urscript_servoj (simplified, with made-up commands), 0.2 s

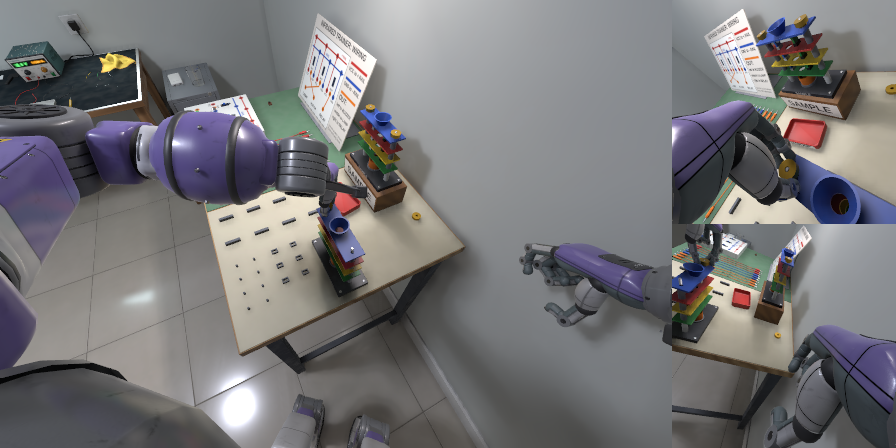R joints 26 93 -39 133 67 -32 28, 327 -247 202, -7 16 -98, 91 42 0, 30, tips 16 16 107, 16 78 108, 6 44 74, -10 40 66. L joints 80 48 -91 122 32 -81 88, 438 137 169, -1 1 -100, -99 -14 0, 20, tips 15 -26 124, 24 -61 126, 7 -60 125, -10 -41 66. Torso joints 523. Base. Camera 93 20 605, 56 16 -82, 27 -96 0
right: servoj([0.4536, 1.6175, -0.6891, 2.3249, 1.1619, -0.5648, 0.4907])
right: rq_move(176)
right: set_thumb([0.016, 0.016, 0.107])
right: set_index([0.016, 0.078, 0.108])
right: set_middle([0.006, 0.044, 0.074])
right: set_ring([-0.010, 0.040, 0.066])
left: servoj([1.3983, 0.8299, -1.5928, 2.1220, 0.5543, -1.4222, 1.5439])
left: rq_move(202)
left: set_thumb([0.015, -0.026, 0.124])
left: set_index([0.024, -0.061, 0.126])
left: set_middle([0.007, -0.060, 0.125])
left: set_ring([-0.010, -0.041, 0.066])
set_torso([0.523])
set_base([0.000, 0.000, 0.0000])

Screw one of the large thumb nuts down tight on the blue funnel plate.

right: servoj([0.4517, 1.6156, -0.6908, 2.3224, 1.1623, -0.5646, 0.4881])
right: rq_move(175)
right: set_thumb([0.015, 0.016, 0.107])
left: servoj([1.4586, 0.9614, -1.6557, 2.1021, 0.6806, -1.0026, 1.0699])
left: rq_move(247)
left: set_thumb([0.016, -0.036, 0.122])
left: set_index([0.023, -0.057, 0.124])
left: set_middle([0.006, -0.059, 0.123])
left: set_ring([-0.010, -0.041, 0.065])
